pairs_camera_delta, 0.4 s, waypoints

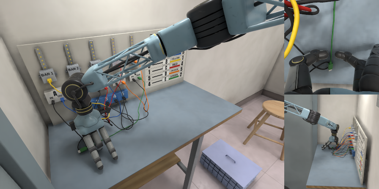R -204 217 625, 7 88 47, 62 33 -71, 17, tips 0 -21 157, 30 124 158, 0 19 160, -30 125 157. Camera 505, -3 -86 -51

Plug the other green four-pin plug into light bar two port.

position x=+0 y=+2 z=+0 rotation rx=-0.2 ry=+0.0 rz=-0.1 grip=-12 thumb thumb_x=+0 thumb_y=+5 thumb_z=+1 index index_x=+0 index_y=+1 index_z=-1 middle middle_x=+0 middle_y=-8 middle_z=+0 ring ring_x=+0 ring_y=-1 ring_z=+0
